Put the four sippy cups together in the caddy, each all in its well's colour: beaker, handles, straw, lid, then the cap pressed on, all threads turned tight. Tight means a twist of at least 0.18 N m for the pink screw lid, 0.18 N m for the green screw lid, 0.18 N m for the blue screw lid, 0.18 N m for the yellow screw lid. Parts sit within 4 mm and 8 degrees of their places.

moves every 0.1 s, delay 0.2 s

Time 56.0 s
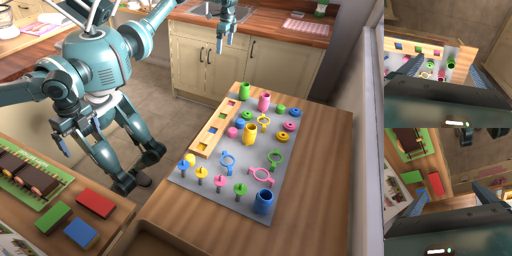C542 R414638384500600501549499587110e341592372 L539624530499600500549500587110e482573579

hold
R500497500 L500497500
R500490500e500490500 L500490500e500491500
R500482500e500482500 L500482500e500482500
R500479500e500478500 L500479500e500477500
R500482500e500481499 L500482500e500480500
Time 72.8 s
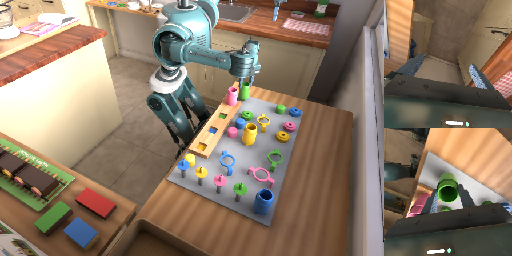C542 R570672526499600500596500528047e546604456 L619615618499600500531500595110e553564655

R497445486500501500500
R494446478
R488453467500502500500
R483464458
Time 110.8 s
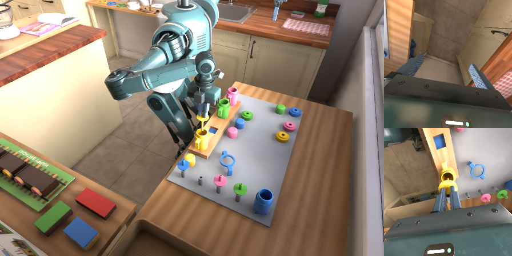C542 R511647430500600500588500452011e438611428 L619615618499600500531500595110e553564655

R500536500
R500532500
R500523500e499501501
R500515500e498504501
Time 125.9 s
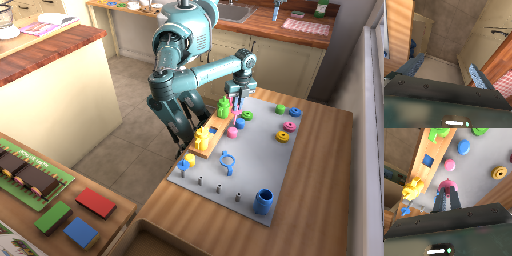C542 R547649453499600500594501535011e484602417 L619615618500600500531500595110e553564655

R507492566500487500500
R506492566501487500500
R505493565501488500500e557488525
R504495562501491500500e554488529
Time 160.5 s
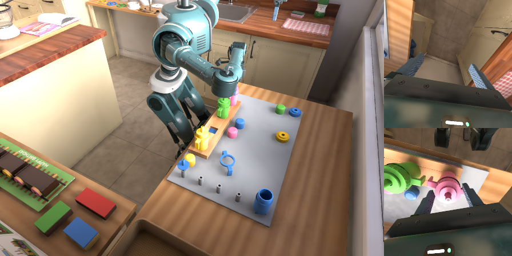C542 R551668508499600501494499600068e529613436 L619615618500600500531500595110e553564655

R500500500500500500483
hold
hold
hold
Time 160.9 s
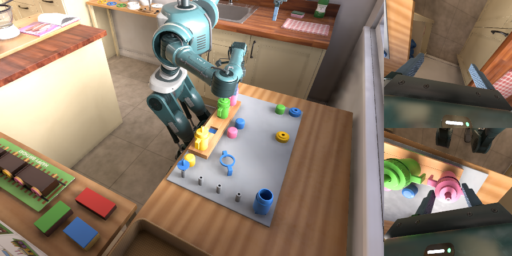C542 R551669508499600501493499600057e529613436 L619615618500600500531500595110e553564655

hold
R500500500500500500493
R500500500500500500504
R500501500
R500502500500503500500
R500503500500514500500
R500503500500529500500
R500503500500542501500e500501500
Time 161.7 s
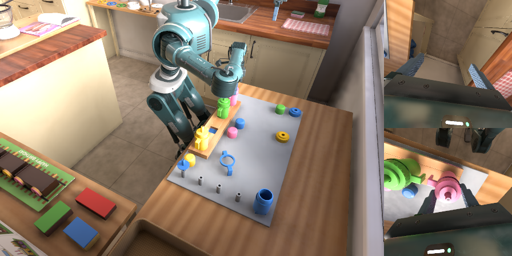C542 R551669508500600501496499600057e529613436 L619615618500600500531500595110e553564655

R500503500500551501500
R499502500500555500500
R499502500500556500500
R499502500500556500500
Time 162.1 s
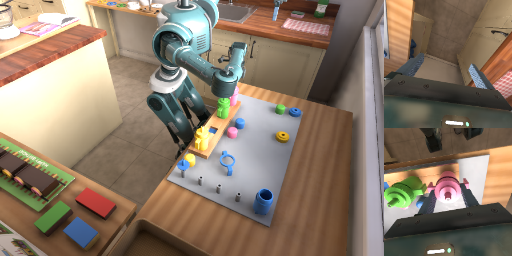C542 R551669508499600500554500584057e529614436 L619615618500600500531500595110e553563655

R500502500500556501500
R500502500500556501500
R500502500500557500500
R499502500500556500500e499504500
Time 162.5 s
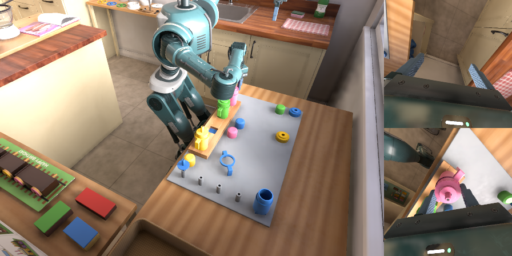C542 R551669508499600501599501511057e529616436 L619615618499600500531500595110e553564655

R500502500500556500500
R500502500500556500500
R500502500500556500500
R500502500500556500500
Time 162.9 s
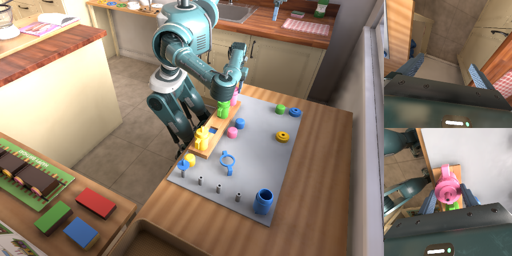C542 R551669508500600501584501445057e528618436 L619615618499600500531500595110e553564655

R500502500500556501500e500503501
R500502500500556501500
R500501500499556500500
R500501500499556500500
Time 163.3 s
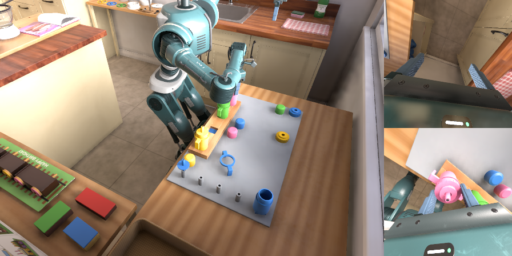C542 R551669508499600501520501402057e528620436 L619615618500600500531500595110e553564655

R500501500500556500500
R500501499500555500500
R500501499500554500500
R500501499499548500500
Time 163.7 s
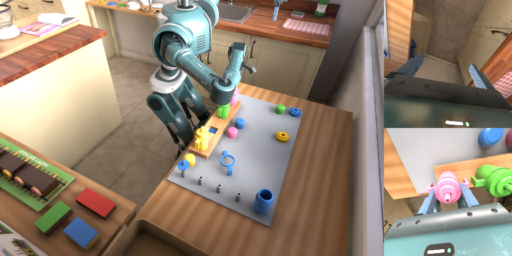C542 R551669508499600501444500417057e528623437 L619615618500600500531500595110e553564655

R500501500499538501500
R500501500500523501500
hold
hold
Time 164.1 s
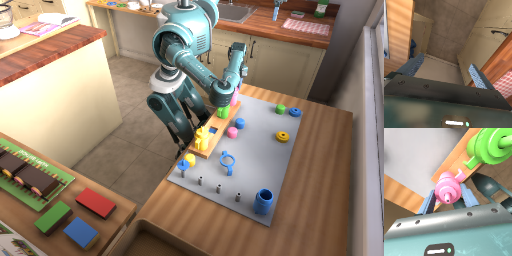C542 R551669509499600501408499461058e528625437 L619615618500600500531500595110e553564655

hold
R499500500499501500515
hold
R500500500500501500500
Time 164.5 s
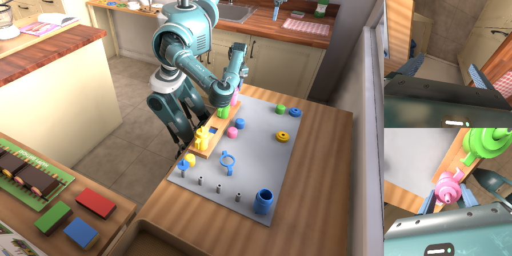C542 R551669508499600501406499465058e528625437 L619615618500600500531500595110e553564655

hold
hold
hold
R500493500
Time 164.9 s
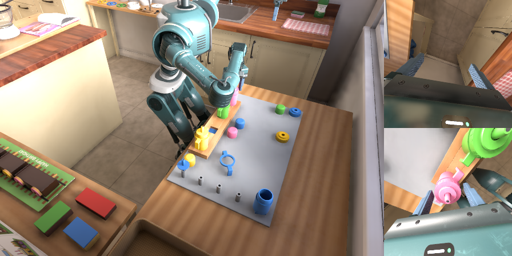C542 R551669508499600501406499466072e528625437 L619615618499600500531500595110e553564655

R501485499
R504481493e499486495
R508484484500499500500
R516494468500497500500
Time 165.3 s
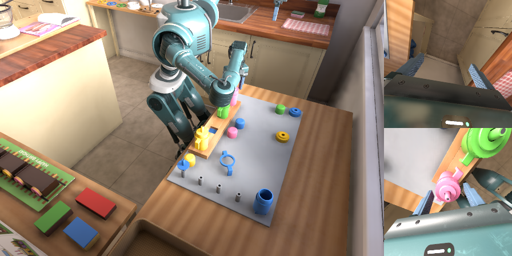C542 R551665508499600501406499466072e528622436 L619615618499600500531500595110e553564655

R524505456500495500500
R530512449500493500500
R534515449500492500500
R536517450500492500500
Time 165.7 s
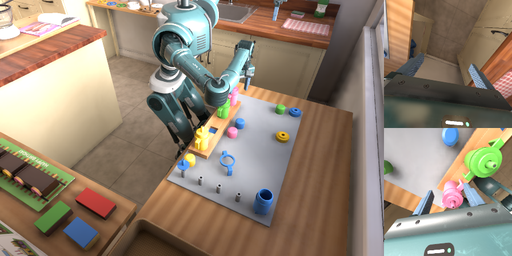C542 R561665491499600501408499460072e519620429 L619615618500600500531500595110e553564655

R538517453500492499500
R541517455499491499500
R544517456499491499500
R547518459499491499500
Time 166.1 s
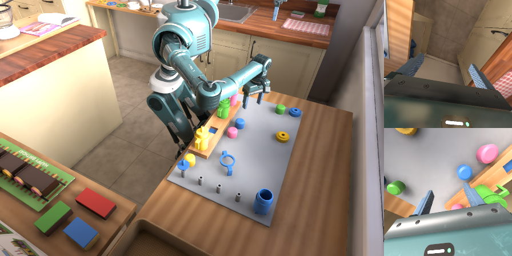C542 R574671474499600501413500451072e515620427 L619615618500600500531500595110e553564655

R547518461500492499500
R546518466500493499500
R542518472499495499500
R531516482499497499500
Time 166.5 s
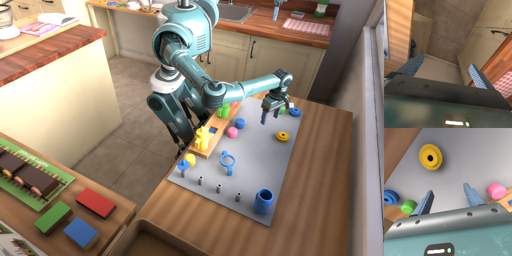C542 R596679455500600501420500440072e524622433 L619615618500600500531500595110e553564655

R520513490
R509507497
hold
hold
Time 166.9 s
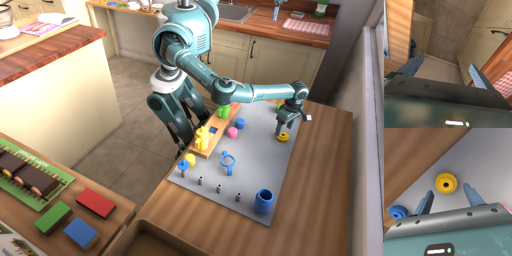C542 R605684450500600501422500438072e530623439 L619615618500600500531500595110e553564655

R500500500
R500502500
R500509500
R501517500500499500500
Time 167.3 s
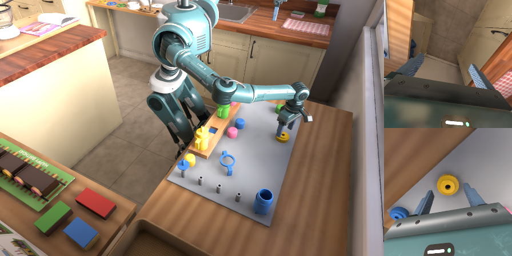C542 R605684450501600500422501438072e530623439 L619615618500600500531500595110e553564655

R501520500
R500519500500500500478
R500512501
R500506500
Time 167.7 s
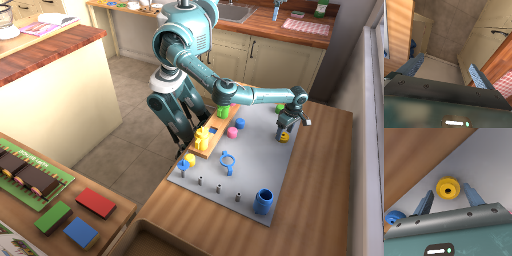C542 R605691450500600500422501437072e531626441 L619615618499600500531500595110e553564655

R500501500
hold
hold
R497492499500499500500
R492483498500496500500
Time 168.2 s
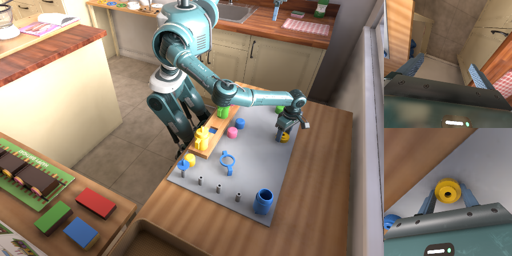C542 R605693450500600500422501438057e531627441 L619615618500600500531500595110e553564655

R478474495500485500500
R462473493500472500500
R455475491500459500500
R455479491500449501500
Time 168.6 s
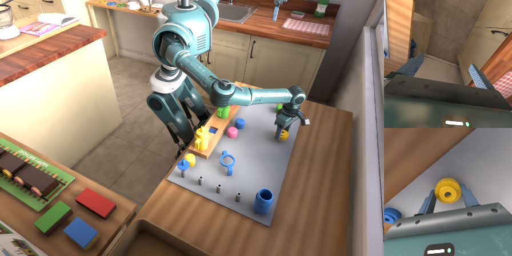C542 R599686448501600500432500427057e522623433 L619615618499600500531501595110e553564655

R457482491500443501500
R457483492501442501500
R458483492501443501500
R458483491500444501500e461485486
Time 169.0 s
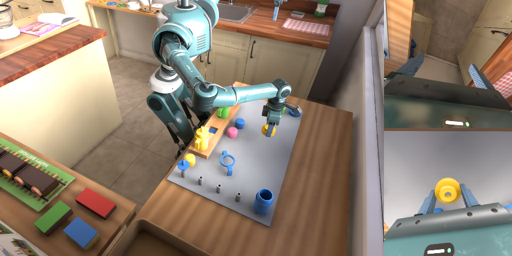C542 R581677445501600500498500400057e506618422 L619615618499600500531501595110e553564655

R459483491500444501500e462486489
R459484492500444501500e459487491
R459484492500443500500
R458483491500443500500
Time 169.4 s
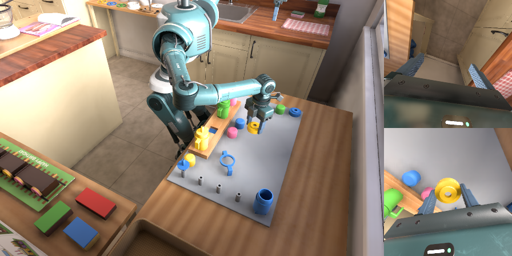C542 R563670441500600500571500429057e489613418 L619615618499600500531501595110e553564655

R458483491500443501500
R459484491500444501500
R460484491500444501500
R458483491500443501500
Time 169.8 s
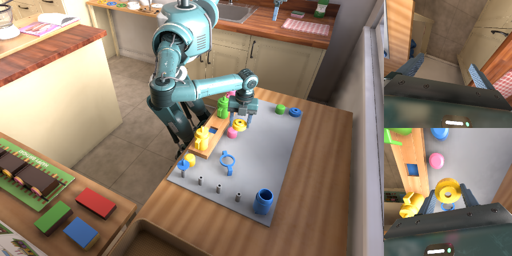C542 R546663437500600500600500502057e471608417 L619615618499600500531500595110e553564655

R458483492500443501500
R457484492500444501500
R454487491500451501500e453493518
R454492490500462501500e452497522
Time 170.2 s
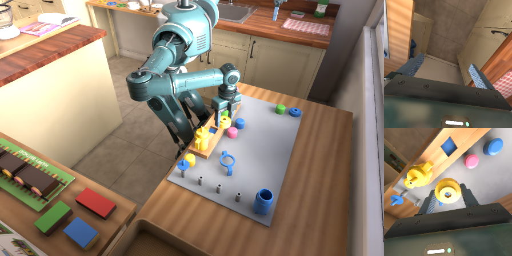C542 R529656434500600500567500574057e452604421 L619615618499600500531501595110e553564655

R465501493500477500500e463497520
R480509496500489500500
R493509498500496501500
hold
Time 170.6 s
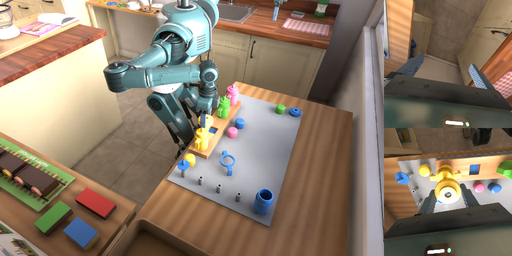C542 R512654430501600500527500596057e436602429 L619615618500600500531501595110e553564655

hold
R500500500
hold
R500505500
R500510500
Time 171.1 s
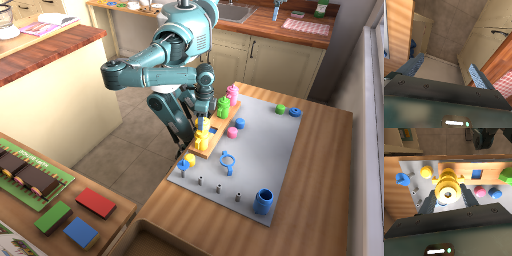C542 R511656430500600500525500597057e436602429 L619615618500600500531500595110e553564655

R500517500501500500500
R499521500
R500520500
R500516500
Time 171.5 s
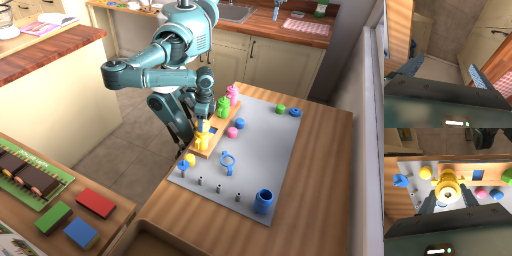C542 R511661430500600501525499597057e436601429 L619615618500600500531500595110e553564655

R500513500
R500511500
hold
R500503500
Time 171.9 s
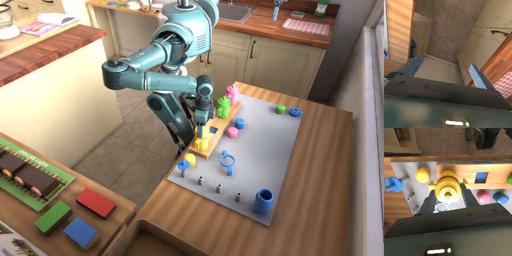C542 R511668430500600501525499597057e437601429 L619615618500600500531500595110e553563655

hold
hold
R500503500500514500500
R500503500500530500500
R500503500500544500500e500503500
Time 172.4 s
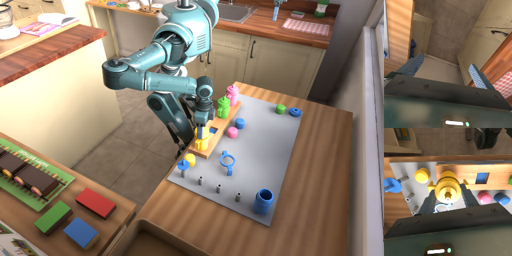C542 R511668430500600501531499595057e437601429 L619615618500600500531501595110e553564655

R500503500500552500500
R500503500500556500500
R500503500500557500500
R500503500500557500500e499501500
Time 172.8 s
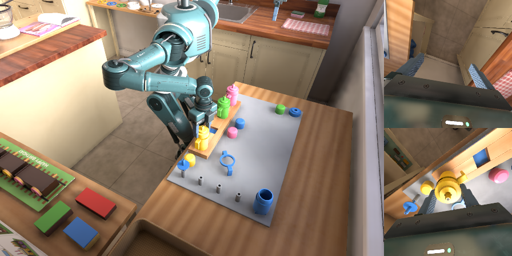C542 R511668430500600501590500545057e437601429 L619615618499600500531501595110e553564655

R500503500500557500500
R500502500500558500500
R500502500500558500500
R500502500500557500500e499501500
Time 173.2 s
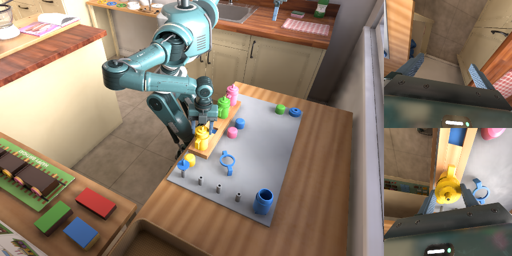C542 R511668430500600501597500476057e437601429 L619615618500600500531501595110e553564655

R500502500500557500500
R500502500500557500500
R500502500500557500500e500502500
R500502500500557500500
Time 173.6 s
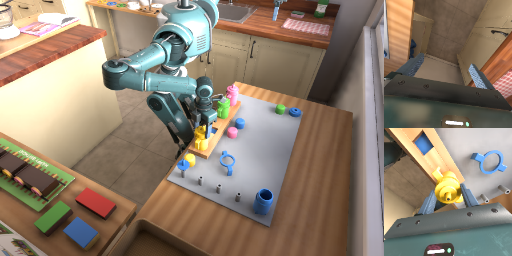C542 R511668430500600501549501413057e437601429 L619615618500600500531500595110e553564655

R500502500500557500500
R500502500500557500500
R500502500500557500500e502503499
R500502500500557500500
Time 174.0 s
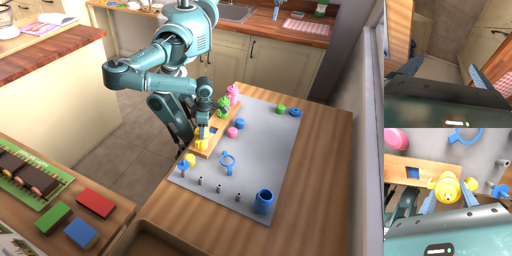C542 R511668430500600501472501404057e437601429 L619615618499600500531501595110e553564655

R500501500500557500500
R500501500500558500500
R500501500500557500500
R500501500500556500500e500502500
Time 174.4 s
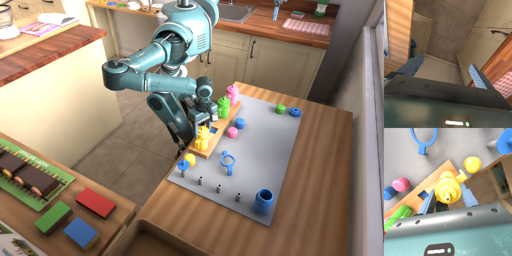C542 R511668430500600501411500455057e437602429 L619615618499600500531500595110e553563655

R500501500500557500500
R500501500500557500500
R500501500500557500500
R500501500500557500500e499502500
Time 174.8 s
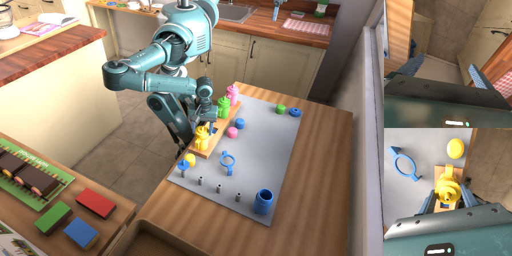C542 R511669430500600500409500542057e437602429 L619615618499600500531500595110e553564655

R500501500500555500500
R500501500500548500500
R500501500500537500500
R500500500500522500500
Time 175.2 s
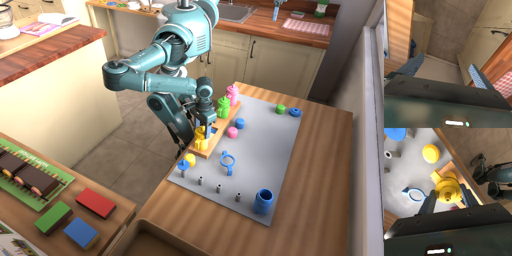C542 R511669430500600501459500591057e437602429 L619615618499600500531500595110e553564655

hold
hold
hold
R500500500500500500511
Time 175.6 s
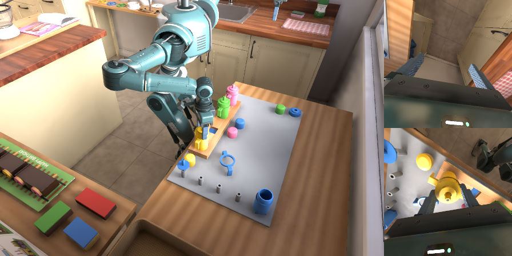C542 R511669430500600501471499596057e437602429 L619615618500600500531500595110e553564655

hold
hold
hold
R500500500500492500500
R500500500500479500500
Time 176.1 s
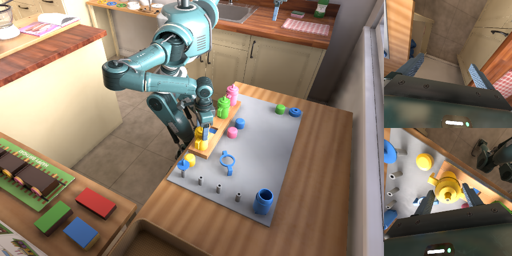C542 R511669430500600501471499596068e437602429 L619615618500600500531500595110e553564655

R500500500501465500500e499502500
R500500500501454500500
R500500500500448500500
R500500500500445500500
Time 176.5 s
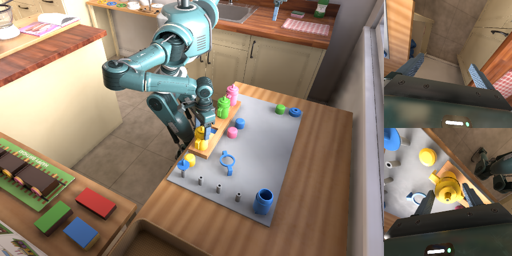C542 R511669430500600501440499580068e437602429 L619615618499600500531500595110e553564655

R500500500500445500500e499501500
R501500500500445500500
R501500500500445500500
R500500500500445500500
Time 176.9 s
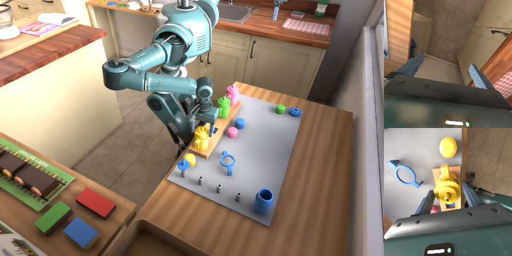C542 R511669430500600501401500515068e437602429 L619615618499600500531500595110e553564655

R500500500500445499500e498501501
R499500500500445500500
R500500500500446500500
R500500500500446500500e500501500
